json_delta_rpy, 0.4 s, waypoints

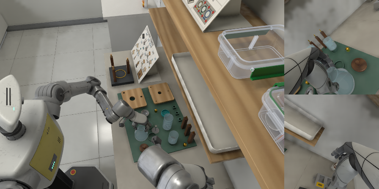R 658 -170 529, 0 0 -100, 100 0 0, 104, tips 9 -10 133, 25 112 135, 7 113 135, -11 113 131. L 514 253 106, 0 0 -100, -100 5 0, 44, tips 14 -20 134, 25 -80 136, 7 -81 136, -11 -44 72. Base. Camera 510 -342 1200, 1 62 -78, 100 -1 0

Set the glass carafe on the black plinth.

{"right": {"position": {"x": -0.2, "y": 0.2, "z": 0.1}}, "left": {"position": {"x": -0.1, "y": 0.3, "z": 1.4}, "grip": 0.25, "thumb": {"thumb_x": 1.1, "thumb_y": -18.1, "thumb_z": -3.5}, "index": {"index_x": -0.9, "index_y": 8.5, "index_z": -2.1}, "middle": {"middle_x": 0.0, "middle_y": 9.1, "middle_z": -3.0}, "ring": {"ring_x": 0.0, "ring_y": 0.0, "ring_z": -4.1}}, "base": {"forward": -0.1, "left": 0.2, "turn_left": 0.0}}
